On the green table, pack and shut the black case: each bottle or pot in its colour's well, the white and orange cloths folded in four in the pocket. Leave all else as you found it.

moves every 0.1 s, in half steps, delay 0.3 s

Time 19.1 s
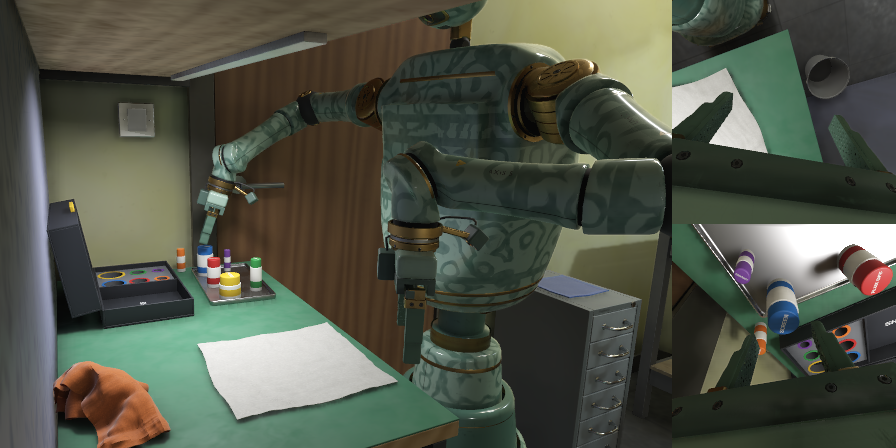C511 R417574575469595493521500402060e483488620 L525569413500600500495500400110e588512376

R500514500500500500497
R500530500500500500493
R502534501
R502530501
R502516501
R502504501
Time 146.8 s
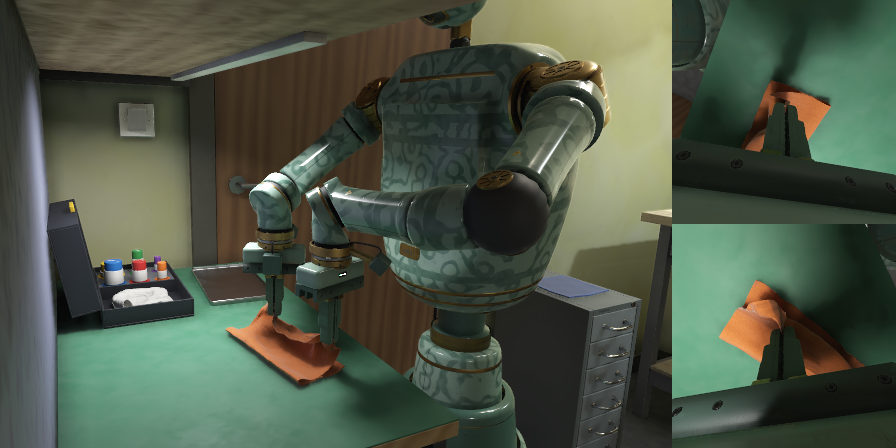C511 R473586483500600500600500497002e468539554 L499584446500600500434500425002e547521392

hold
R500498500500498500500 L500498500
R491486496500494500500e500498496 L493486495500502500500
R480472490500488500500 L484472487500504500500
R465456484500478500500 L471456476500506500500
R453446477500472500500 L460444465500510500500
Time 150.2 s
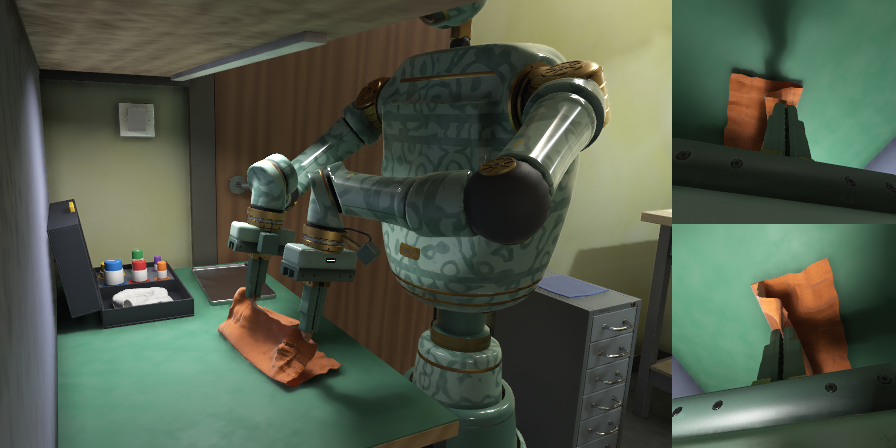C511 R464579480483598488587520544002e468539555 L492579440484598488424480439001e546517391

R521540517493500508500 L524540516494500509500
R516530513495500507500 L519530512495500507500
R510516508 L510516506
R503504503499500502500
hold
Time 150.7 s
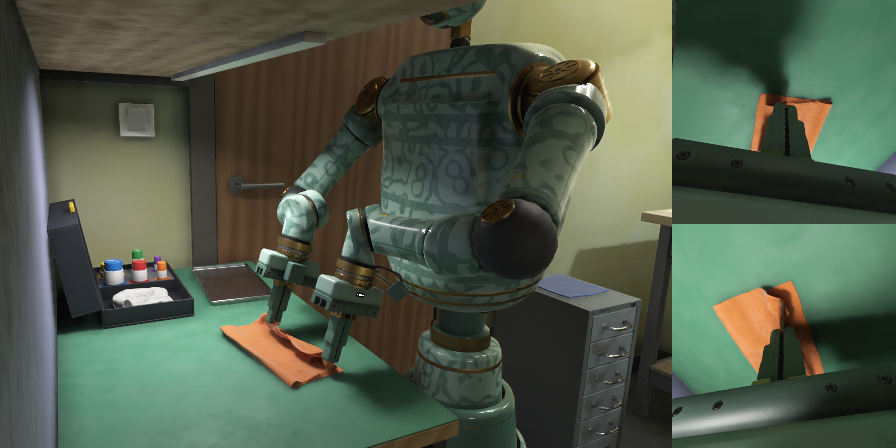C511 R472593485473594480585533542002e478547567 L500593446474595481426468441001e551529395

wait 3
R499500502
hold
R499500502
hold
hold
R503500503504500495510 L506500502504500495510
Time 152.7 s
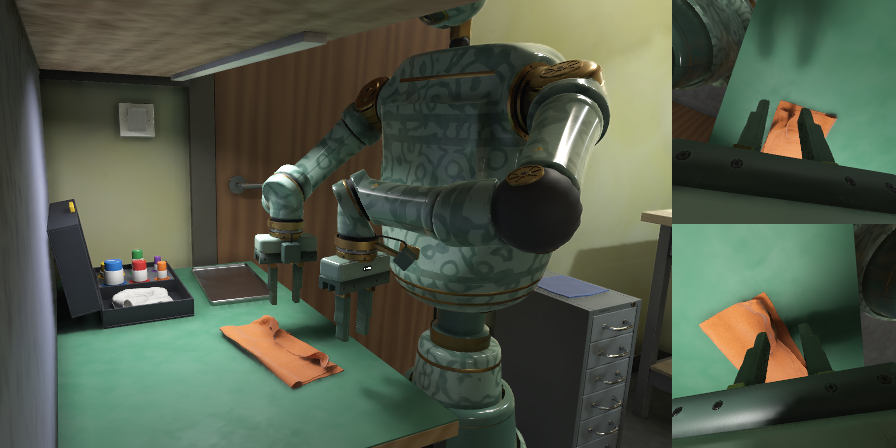C511 R476583490499600499594501533034e470541562 L509580442499600500428499430033e555517386

R484498496499536497500e498500499 L531472405498470499500
R484498496498536499500 L528474412498472499500
R484498498500536500500 L521480435500480500500
R482498497500536500500 L514486458500488500500
R482500497501536498500 L508494480499494497500
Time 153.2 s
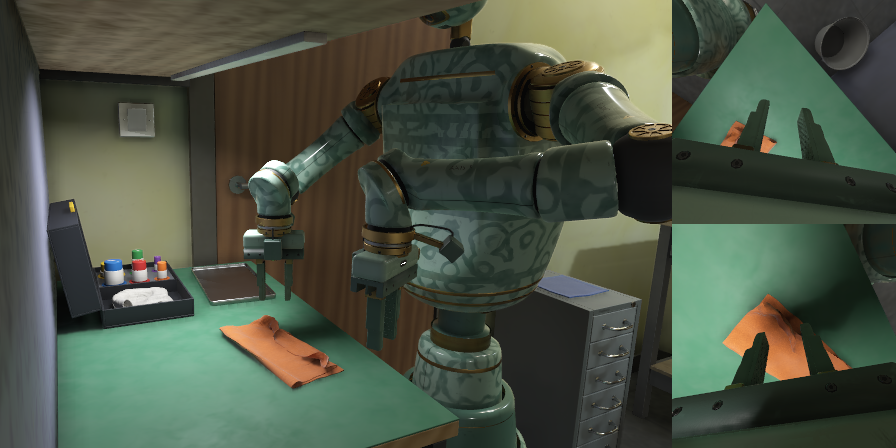C511 R472582489502600499600498499037e468539561 L518571415500600501451500413033e578506375

R483500495499536497500 L503496493
R484498496498536499500e501500498
R484498496500536500500e501500498
R484498496500536500500e499498497
R483498495500536500503
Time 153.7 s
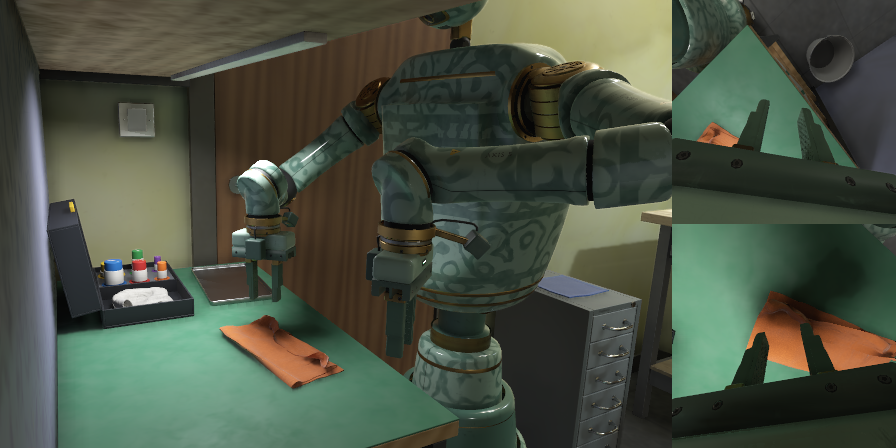C511 R467582488502600498594497465037e466537560 L522568405500600501461501408033e587502374

R482500497499536497500
R484502498499536497500
R486508497500534500500
R486518497500530500500
R493528497500520500500
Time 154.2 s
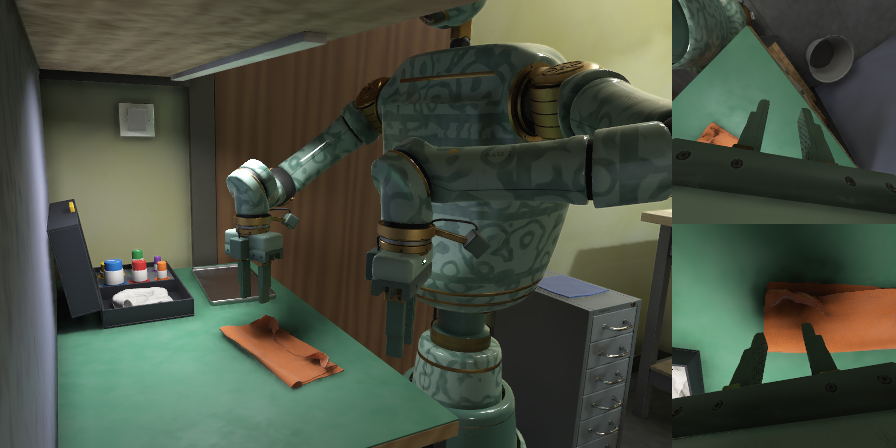C511 R462582487503600497576496435040e466536560 L522568405500600501461501408033e586502374

R496532500
R499520502500502500500
hold
hold
hold
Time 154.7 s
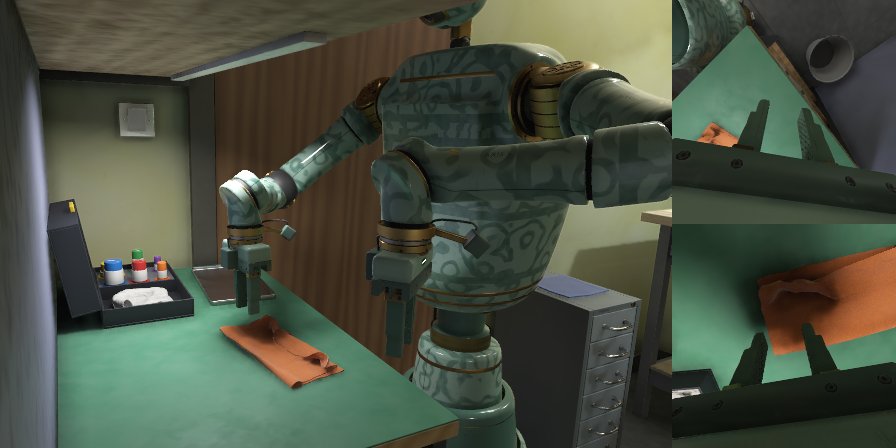C511 R459587486502600497559496419040e467538559 L522568405500600501461501408033e586502374

hold
R500512504
R501526509
R500532511
R498534510
R500530506e517516505
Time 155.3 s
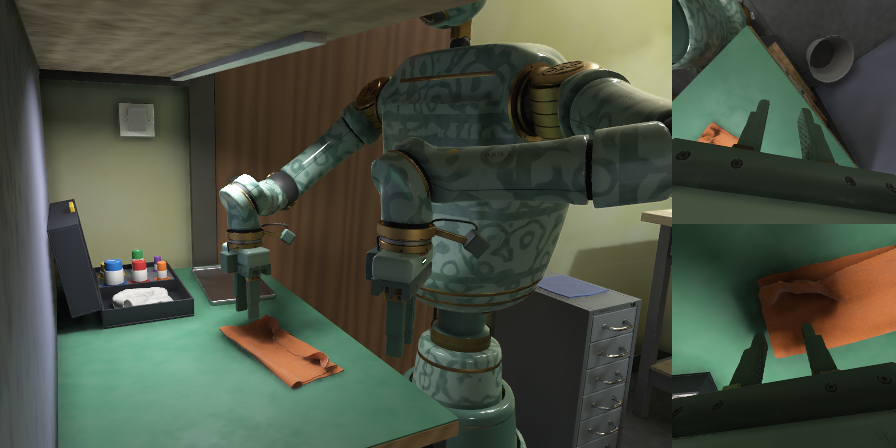C511 R459589487502600497559496419040e468539560 L522568405500600501461501408033e586502374

R501522503 L500500500
R500512500
hold
hold
R503504497498500499491
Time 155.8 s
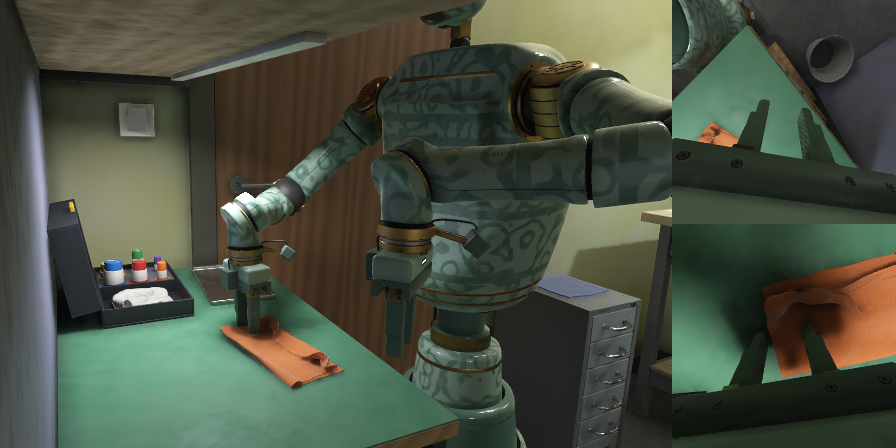C511 R459597489503600497559496419040e472543561 L522568405500600500461501408033e586502374

R505504493498500499482
R506504491
R507504492500500500490
R508504490
R507506492500500500494
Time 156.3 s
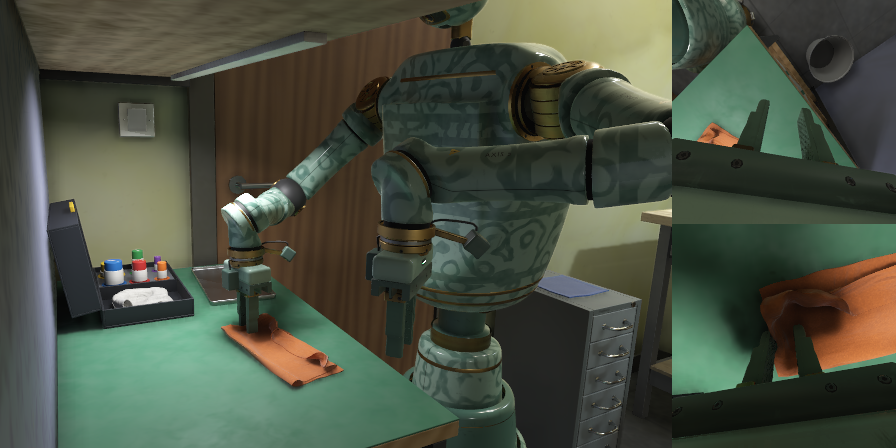C511 R460597488503600497559496419022e472543561 L522568405500600500461501408033e586502374

R509506493
R509506493
R510506491
hold
R507504492
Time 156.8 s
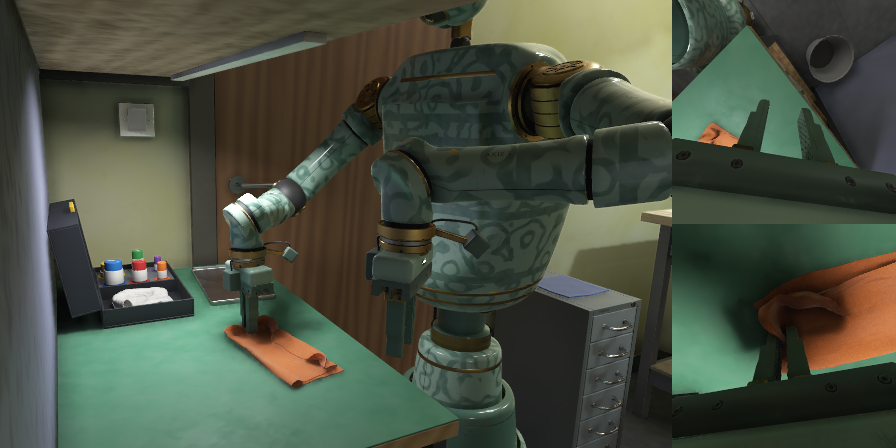C511 R461597486502600497559496419008e472543559 L522568405500600500461501408033e586502374

R509504493
R509504493
R507502494
R507494494
R507482494
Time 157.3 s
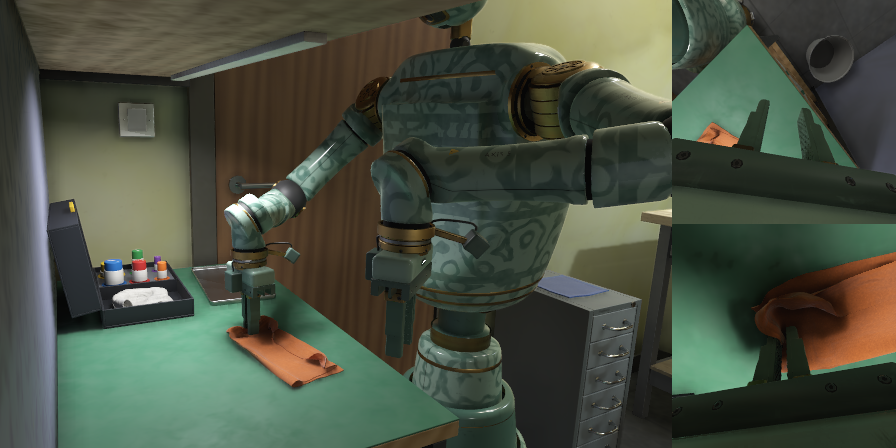C511 R461597485502600497559496419008e472543558 L521568405500600500461501408033e586502374

R507468494
R506458496
R503464497
R503476497
R503488497
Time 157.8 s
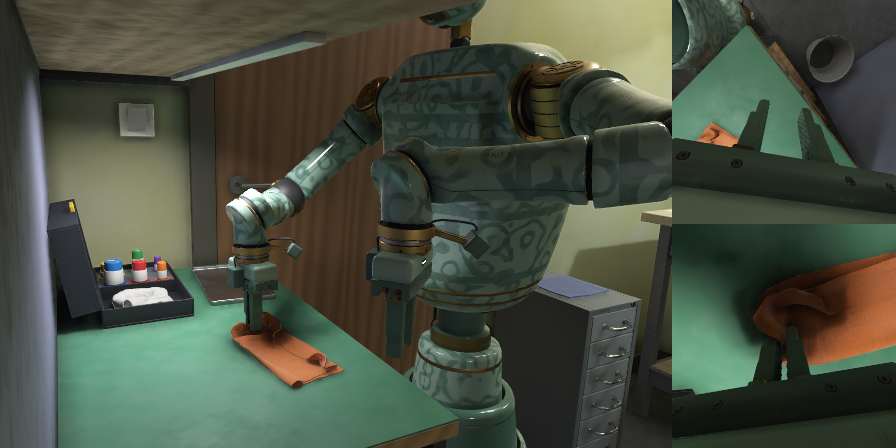C511 R463594483502600496559496419007e471542557 L522568404500600501461501408033e586502374

hold
R500498500
hold
R500496500
R507484494
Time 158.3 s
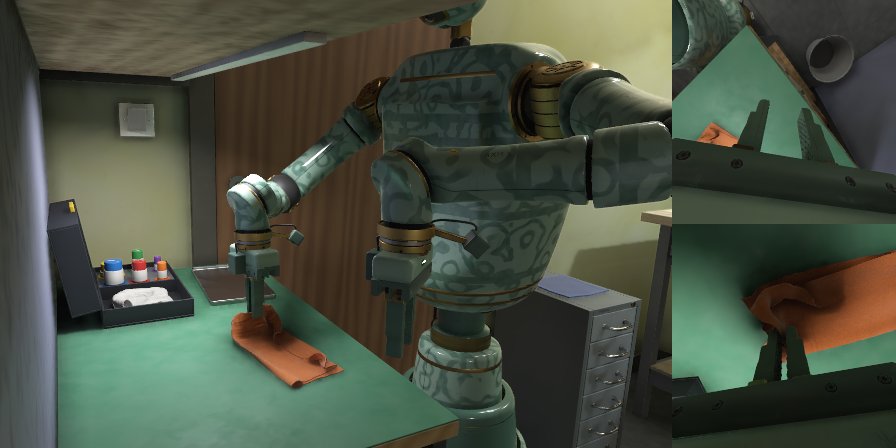C511 R464588482503600496559496419007e469540556 L521568405500600500461501408033e586502374

R512470485
R524452471
R535440456
R547448441e491478430
R556466429502500501500e504486418
R560492423502500501500e519496413
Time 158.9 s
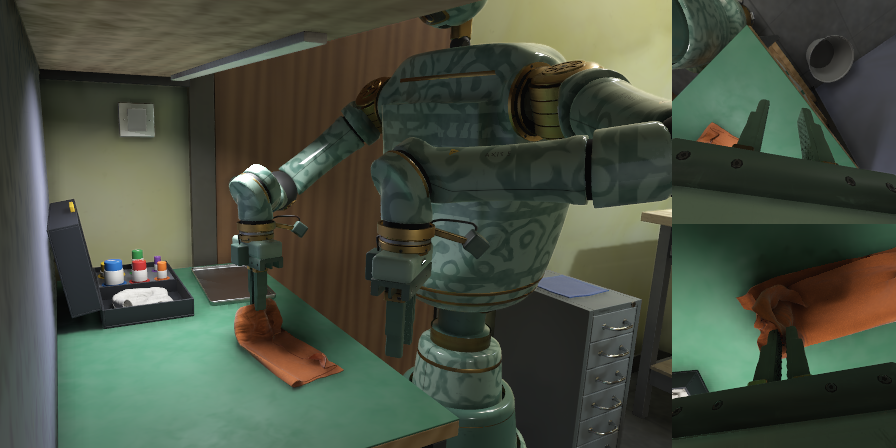C511 R466582479502600496558496419007e466537552 L521568405500600500461501408033e586502374

R560516425504500501500e533506416
R555536431504500501500e546516426
R547550439503500503500
R538558453
R529562464499498502500
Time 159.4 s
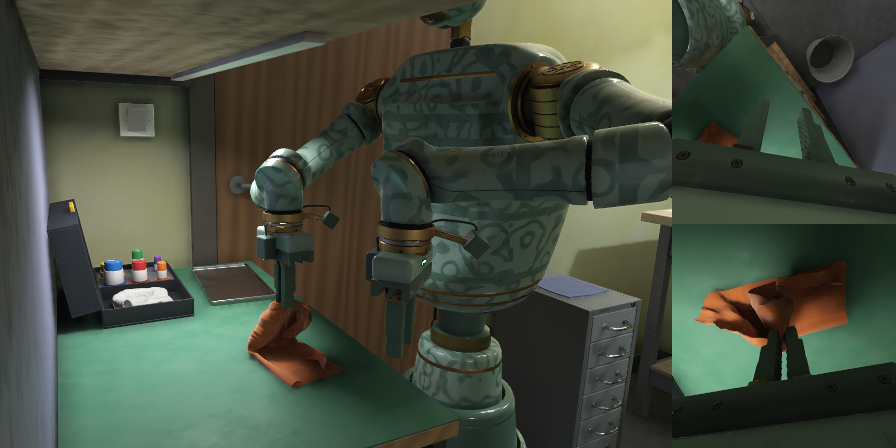C511 R481576460502600499559498419007e469534531 L522568404501600500461501408033e586502374

R517552479
R511538487499500502513
R511520487
R514502482498500499510
R514478482
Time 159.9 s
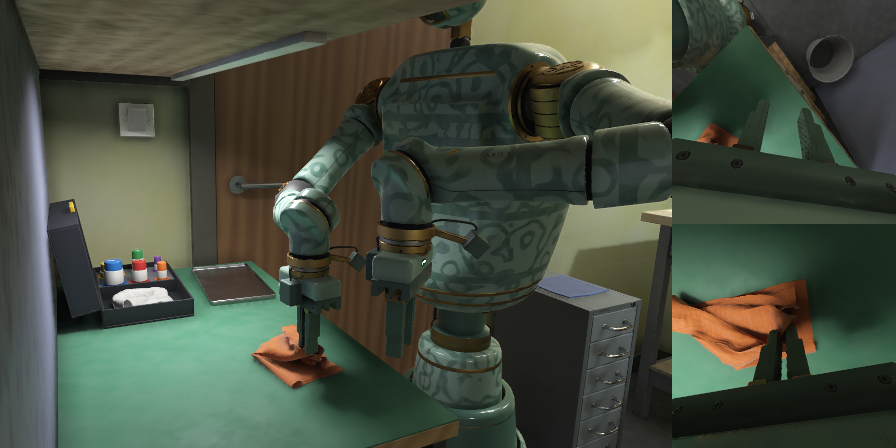C511 R490590448500600501559501419007e481539519 L522568404500600500461501408033e586502374

R509456488500500500503
R493442512498500499500
R472442538496500499506
R452462563
R443486574499500497504e457506578
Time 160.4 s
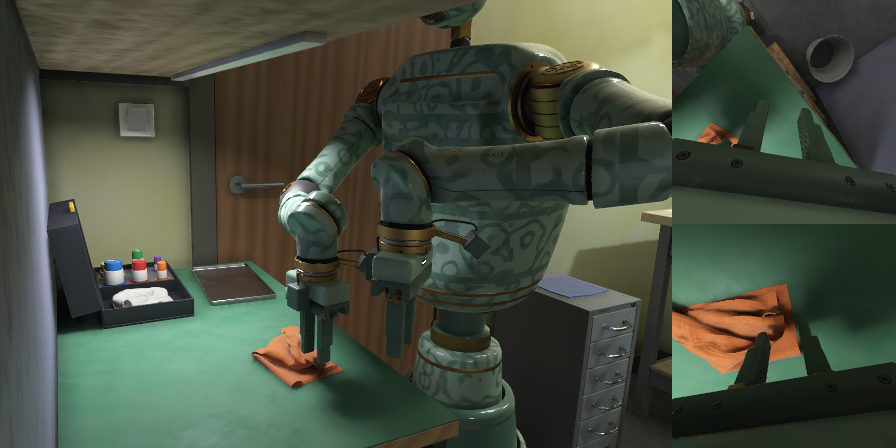C511 R493588443500600501559501419033e483538514 L522568404500600501461501408033e586502374

R446506573497500497500e471516581
R454522563e485518571
R469532540501500498500
R490532515501500498500
R499520504
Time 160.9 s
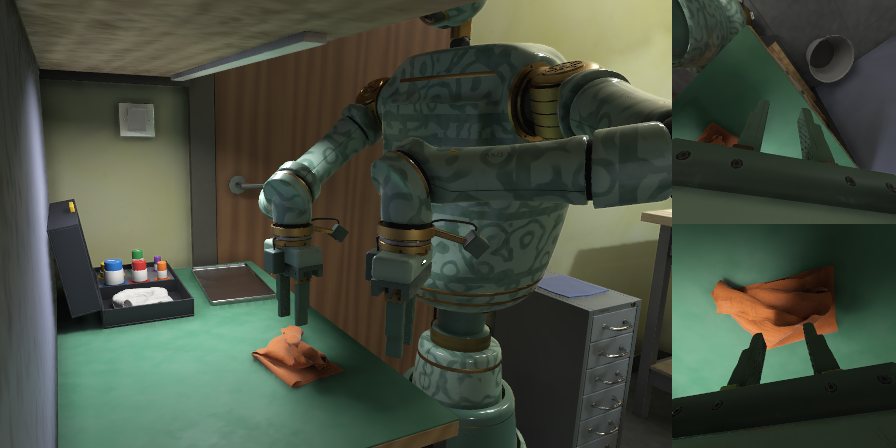C511 R482580459502600497559497419043e472538531 L521568405500600501461501408033e586502374

hold
R500500500
hold
R499500502 L499500504
R498498510496496499500 L487500516501502503500
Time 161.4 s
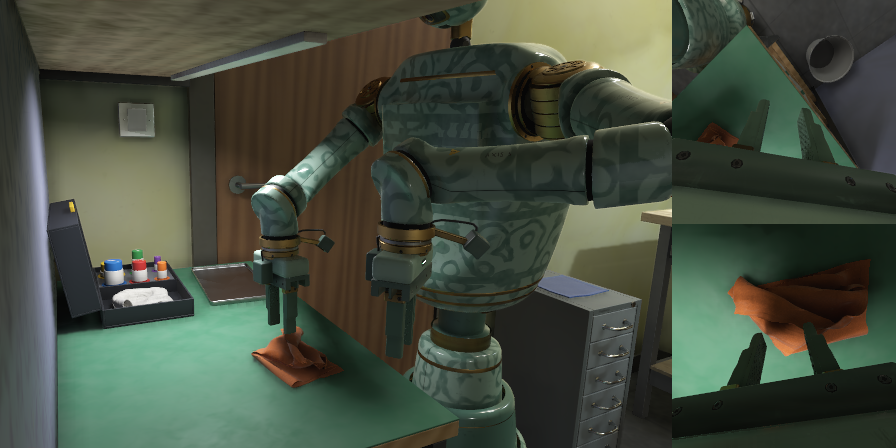C511 R478586464503600497559496419043e473541537 L522568404500600501461501408033e586502374

R496496520491492494500 L474498533503506503500
R496496526487488490500 L455498553507512503500
R497498529484482487497 L438498570511518504500
R497498525480478486500 L433498579516524508500
R498498521480478486497 L434500581518528509500
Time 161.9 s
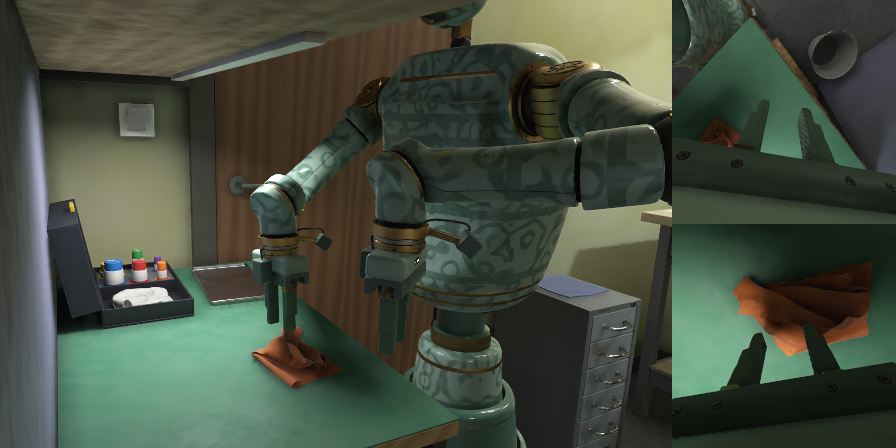C511 R477586466504600494561493421043e472541541 L519568408499600502459501409033e583503374

R500498522480478486500 L437504578520530510500e440538528
R499498523479478483500 L438512577520530510500
R499498525481478484500 L442526572518526509500
R496496526482482486500 L445538564512520509500
R496496526487486490500 L452550556510514508500
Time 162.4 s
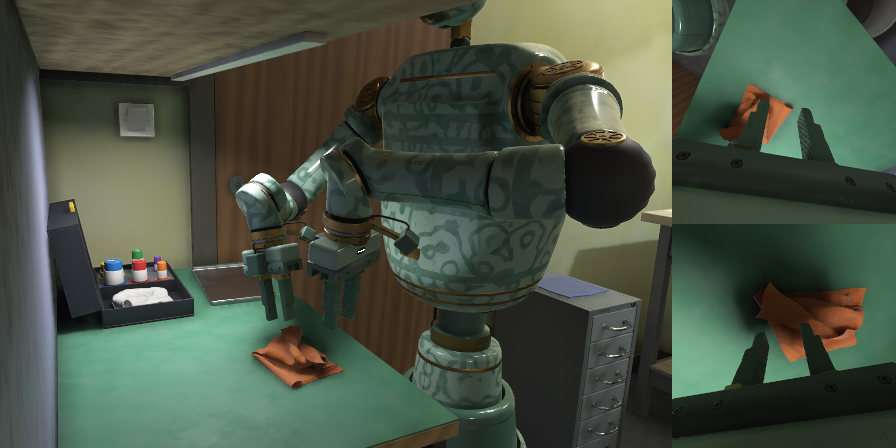C511 R477585473520596479573471438037e473545555 L501568429495598517439510422033e564511380

R498498523491490494500 L462552547507510505500
R499500513 L471544536505508504500
R500500504 L480532522
L492518510
L499506502500500500500
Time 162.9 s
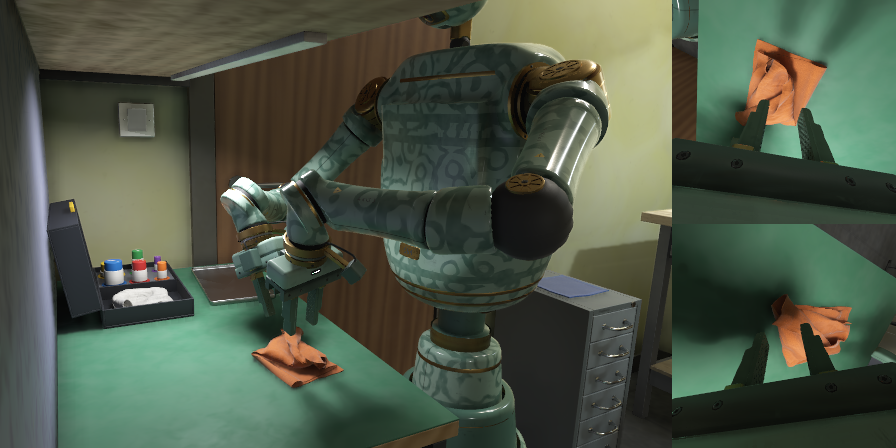C511 R476585479534589469577455455037e475545565 L487579446494595529425515435033e551522390

hold
L500500500
R500500500 L502502501
R503510499e510510495 L501510503
R506520496 L500522504
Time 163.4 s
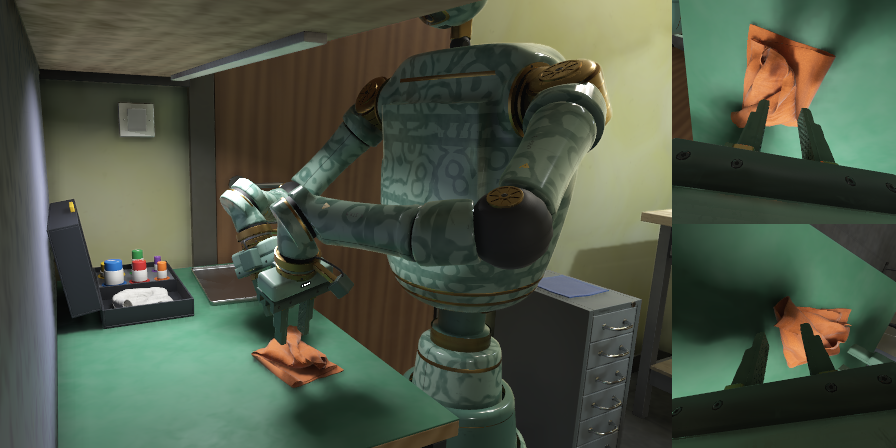C511 R476585480535589469577454456037e475545566 L484583449494595530424515437033e549525394

R507528492 L502528507
R508530490 L501530509
R509524493 L499528508
R509518495500500500488 L499520508500500500489
R508510497 L500510504
